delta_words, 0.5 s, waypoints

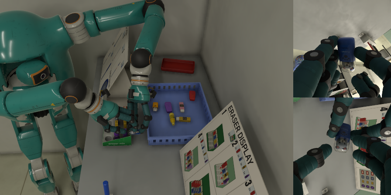R -51 660 618, 60 78 14, 80 -60 -5, 29, tips 0 -23 145, 12 23 147, -12 23 147. L -24 688 646, -6 80 -59, 69 -40 -60, 20, tips 0 25 145, 12 -13 156, -12 -10 156. Base. Camera 862, 1 65 76, 100 -2 0

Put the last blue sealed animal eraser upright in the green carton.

R right 9 down 12 away 2 tipaway 0 close 1t500501500i500501500m500499500 L right 1 tipaway 0 close 15t500494498i500505499m500503500 B500500500
